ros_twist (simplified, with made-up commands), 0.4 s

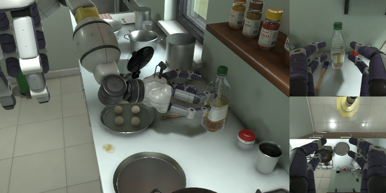R 571 0 1396, 0 0 -100, -46 89 0, 85, tips 29 -55 235, 29 56 235, -29 56 235, -29 -56 235. L 928 467 1094, 87 44 -21, 45 -89 0, 91, tips 29 59 234, 29 -58 234, -29 -58 234, -29 57 234. Camera 884 -407 1678, -15 80 -58, 98 19 0

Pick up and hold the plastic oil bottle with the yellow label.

right_twist: {linear: {x: 0.000, y: 0.000, z: 0.000}, angular: {x: 0.00, y: 0.00, z: 0.00}}
right_gripper: {position: 0.053}
right_thumb: {thumb_x: 0.000, thumb_y: 0.037, thumb_z: -0.008}
right_index: {index_x: 0.000, index_y: -0.050, index_z: -0.011}
right_middle: {middle_x: 0.000, middle_y: -0.050, middle_z: -0.011}
right_ring: {ring_x: 0.000, ring_y: 0.050, ring_z: -0.011}
left_twist: {linear: {x: 0.098, y: 0.051, z: -0.074}, angular: {x: 0.00, y: 0.00, z: 0.00}}
left_gripper: {position: 0.094}
left_thumb: {thumb_x: 0.000, thumb_y: 0.026, thumb_z: 0.004}
left_index: {index_x: 0.000, index_y: -0.040, index_z: 0.004}
left_middle: {middle_x: 0.000, middle_y: -0.040, middle_z: 0.004}
left_ring: {ring_x: 0.000, ring_y: 0.040, ring_z: 0.004}
